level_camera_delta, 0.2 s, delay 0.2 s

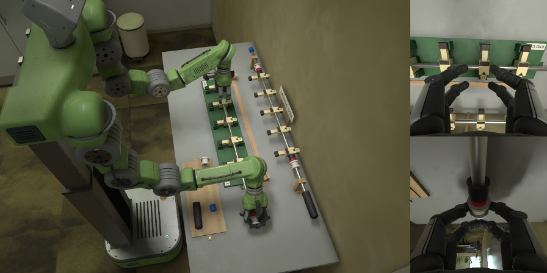R 182 1177 402, 9 86 -50, 98 0 18, 19, tips 19 -17 145, 18 19 146, -18 4 141, -18 -5 141. L 69 1096 1003, -1 100 0, -17 0 98, 38, tips 19 27 146, 18 -27 147, -18 -27 147, -18 27 147. Base. Camera 1231, -1 82 57, 100 1 0

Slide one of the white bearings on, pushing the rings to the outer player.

R489500569500500500485t500533481i500453469m500468477r500531478 L500500500500500500499t500499500i500500500m500500500r500500500 B500500500
